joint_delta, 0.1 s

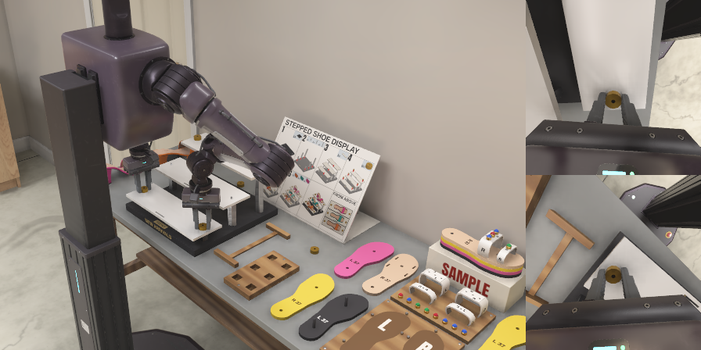R joints 36 45 -90 123 -75 -52 116, 199 -128 79, 0 0 -100, -71 70 0, 25. L joints 65 54 -124 129 -50 -44 -124, 194 192 79, 1 1 -100, -99 12 -1, 25. Torso joints 878. Base. Camera -744 -1402 1106, 60 64 -48, 73 -68 1

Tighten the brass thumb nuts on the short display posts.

R461501543497483488740489 L535481459501515509252489 B500500500
